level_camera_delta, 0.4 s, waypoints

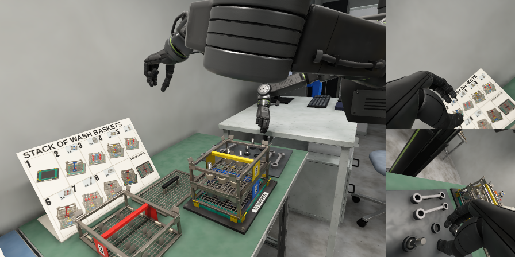R 321 379 1049, -22 98 2, -11 -1 -99, 22, tips 12 22 105, 20 56 105, 6 57 106, -8 34 55, -18 33 50. L -106 70 638, -30 93 22, 74 37 -55, 26, tips 12 -20 105, 20 -59 105, 5 -58 105, -9 -34 56, -18 -33 50. Base. Camera 502, -2 31 95, 100 8 0

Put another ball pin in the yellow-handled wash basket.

R510524512501500499499t500500500i500500500m500500500r500500499l500500500 L500500499500501500500t500500500i500499500m500500500r500500500l500500500 B500500500
